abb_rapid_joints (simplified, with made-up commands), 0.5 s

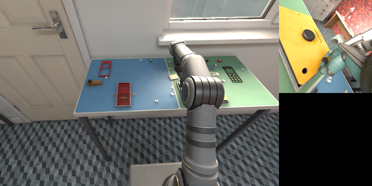R joints 7 39 4 65 -19 108 153, 467 -96 822, 0 0 -100, -92 -39 0, 10, tips 15 23 91, 15 54 92, 6 38 53. Torso joints 356. Base. Head -3 48. Camera 19 154 1327, 67 -4 -74, -5 -100 0
MoveAbsJ [7.4,39.5,3.9,65.5,-18.9,108.2,152.9], v10, fine, tool0;
g_MoveTo 9.9;
Set_thumb [15.4,23.2,90.6];
Set_index [14.6,53.9,92.4];
Set_middle [5.5,37.5,52.9];
Set_torso [356.0];
Set_base [0.0,0.0,0.0];
Set_head [-3.0,48.0];

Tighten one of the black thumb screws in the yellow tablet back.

MoveAbsJ [9.9,14.1,12.2,103.3,-43.7,68.7,107.1], v400, fine, tool0;
g_MoveTo 13.3;
Set_thumb [14.4,21.2,90.6];
Set_index [14.5,57.2,91.8];
Set_middle [5.5,36.6,55.9];
Set_torso [355.0];
Set_base [0.1,0.0,0.0];
Set_head [-3.2,48.1];
